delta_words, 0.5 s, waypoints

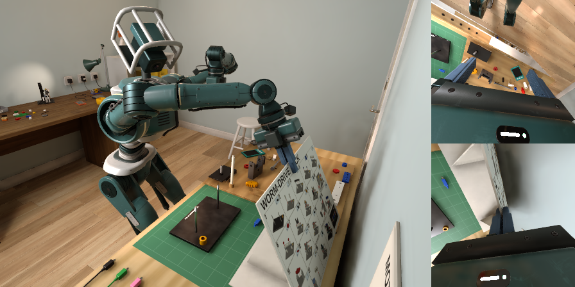R 204 338 583, 41 87 -25, 74 -49 -46, 3. L 5 330 1135, 0 100 0, 29 0 96, 110. Base. Camera 637, 1 42 91, 100 -3 0

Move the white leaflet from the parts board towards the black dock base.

R left 8 down 24 near 56 cw 1 open 1 L right 0 B500500500
